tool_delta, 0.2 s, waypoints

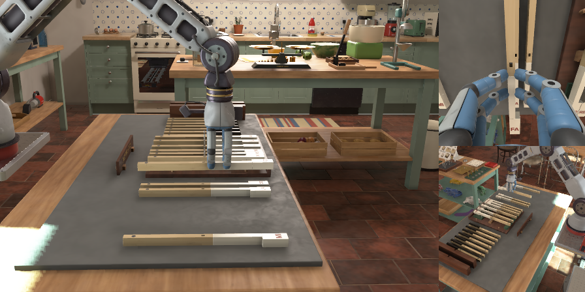R 2 361 994, 0 100 0, -4 0 100, 7, tips 18 -12 146, 18 11 146, -18 11 146, -18 -12 146. Base. Camera 1286, 0 31 95, 100 -1 0

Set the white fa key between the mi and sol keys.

R499558501500501500493t500514493i500478489m500478489r500522489 B500500500
